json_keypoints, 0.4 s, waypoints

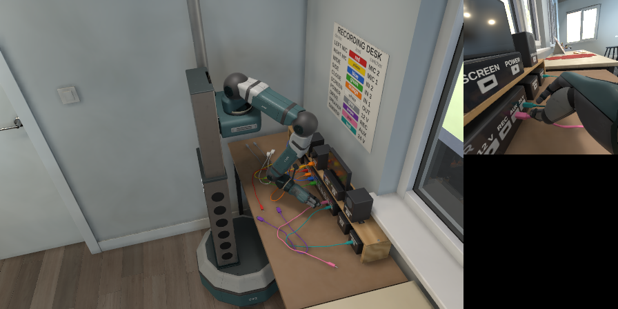R 339 -285 62, 78 -15 -61, -6 -98 17, 7, tips 15 31 125, 15 63 126, 6 44 74. Base. Camera -159 -1332 1219, 10 79 -60, 98 -19 -9
{"arm": {"points": [245.6, -265.9, 135.1, 340.0, -271.2, 60.0, 338.3, -297.8, 64.6], "thumb": [15.5, 31.2, 124.5], "index": [15.2, 62.7, 125.8], "middle": [6.3, 43.6, 74.1]}, "base": [0.0, 0.0, 0.000]}

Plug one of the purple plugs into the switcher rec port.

{"arm": {"points": [246.7, -281.1, 189.8, 299.5, -270.0, 81.3, 304.2, -303.6, 85.5], "thumb": [15.5, 26.2, 124.5], "index": [15.2, 67.8, 125.8], "middle": [6.2, 43.4, 74.1]}}
